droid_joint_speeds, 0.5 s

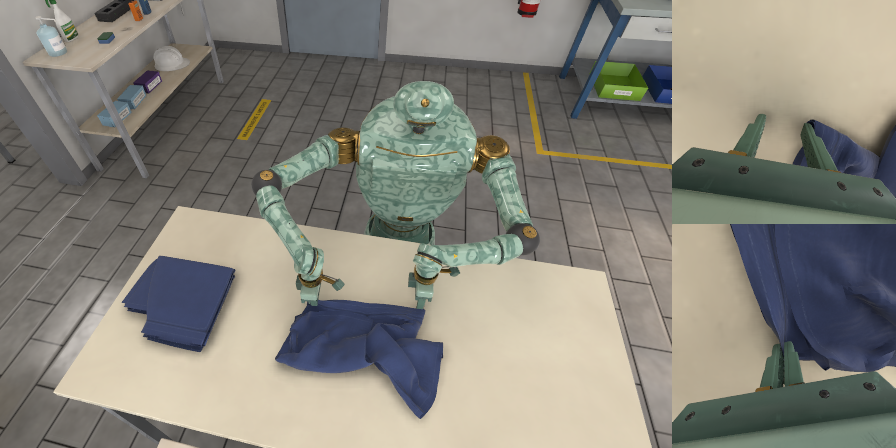R joints 111 46 -105 89 -114 95 -77, 582 -277 31, 0 1 -100, 100 1 0, 4. L joints 93 19 -82 93 116 -116 22, 525 49 14, 1 1 -100, 100 0 1, 50. Torso joints 194. Base. Camera 1198 -98 1106, -65 -11 -75, -13 99 -3

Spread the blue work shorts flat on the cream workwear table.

[0.00, 0.00, 0.00, -0.05, 0.01, 0.00, -0.05, 0.99, 0.00, 0.00, 0.00, 0.00, 0.00, 0.00, 0.00, 0.55, 0.000, 0.000, 0.000, 0.000]
